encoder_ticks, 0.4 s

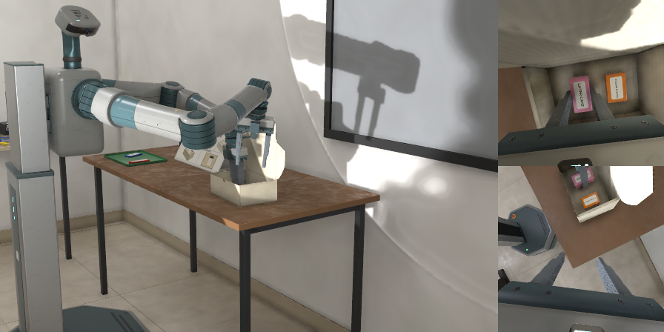R joints 67 68 -54 105 95 -99 -24, 542 -424 197, 0 21 -98, 86 -49 -10, 80. L joints 86 -4 -105 68 86 -73 74, 652 -127 33, 10 1 -99, 0 -100 -1, 44. Torso joints 662. Base. Camera -518 -2315 652, 48 85 -21, 87 -49 0
2812,2822,1432,3239,3133,922,1772,80,3029,1997,850,2821,3027,1215,2893,44,662,0,0,2048

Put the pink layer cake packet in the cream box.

2812,2822,1432,3239,3134,922,1771,80,3015,1996,845,2816,3015,1225,2893,31,662,0,0,2048
